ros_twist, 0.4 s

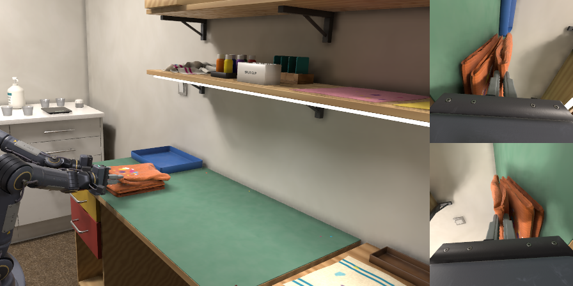R 556 -66 72, 96 20 -18, -19 0 -98, 7. L 557 65 72, 96 -21 -19, 19 0 98, 7. Base. Camera -38 -1498 615, 58 78 -24, 80 -59 4

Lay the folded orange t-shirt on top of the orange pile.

right_twist: {linear: {x: -0.021, y: 0.001, z: -0.014}, angular: {x: 0.00, y: -0.02, z: 0.00}}
right_gripper: {position: 0.006}
left_twist: {linear: {x: -0.021, y: 0.000, z: -0.015}, angular: {x: 0.02, y: -0.03, z: 0.00}}
left_gripper: {position: 0.005}
cmd_vel: {linear: {x: 0.000, y: 0.000}, angular: {z: 0.000}}
